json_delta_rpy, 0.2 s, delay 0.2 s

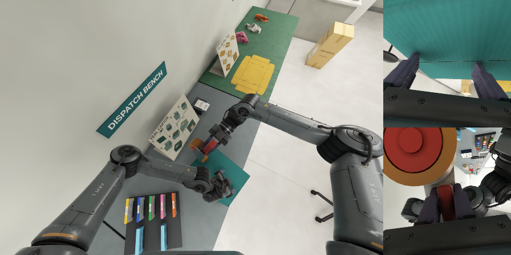R 384 -64 430, -63 66 -40, -67 -73 -15, 26. L 266 -191 251, 23 -51 -83, 91 42 -1, 93. Base. Head 0 64. Camera 222 0 1003, 44 0 -90, 0 -100 0

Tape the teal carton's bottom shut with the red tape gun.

{"right": {"position": {"x": -6.7, "y": -6.8, "z": -0.5}, "rotation": {"roll": 1.1, "pitch": -0.8, "yaw": 0.0}, "grip": 0.00}, "left": {"position": {"x": -1.1, "y": 2.0, "z": 16.6}, "rotation": {"roll": 0.2, "pitch": 0.1, "yaw": 0.4}, "grip": 1.00}}
